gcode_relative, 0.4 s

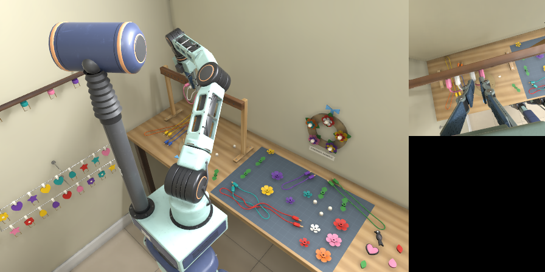R 504 465 374, 30 1 -96, 2 -100 -1, 17. Base. Camera -325 -507 1123, 51 57 -65, 71 -70 -7

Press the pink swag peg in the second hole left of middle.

G91 G1 X-20.9 Y74.6 Z-3.9 A0.3 B-3.8 C0.3 S17.0
